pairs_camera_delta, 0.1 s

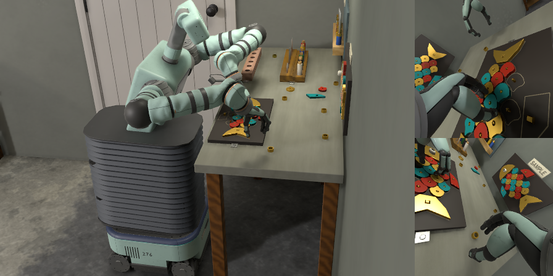R 162 -20 1652, 6 87 50, 89 -27 37, 44, tips 12 11 105, 18 68 105, 3 68 105. L 136 -102 1893, 7 86 50, -66 -34 67, 34, tips 13 -15 105, 18 -61 105, 3 -61 105. Base. Camera 897, -6 -87 -50

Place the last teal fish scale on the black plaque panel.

R: grip=+1 thumb thumb_x=+0 thumb_y=+0 thumb_z=+0 index index_x=+0 index_y=+0 index_z=+0 middle middle_x=+0 middle_y=+0 middle_z=+0 | L: position x=+0 y=+0 z=+0 grip=+5 thumb thumb_x=+0 thumb_y=+2 thumb_z=+0 index index_x=+0 index_y=-3 index_z=+0 middle middle_x=+0 middle_y=-3 middle_z=+0 | base forward=+0 left=+0 turn_left=+0.0
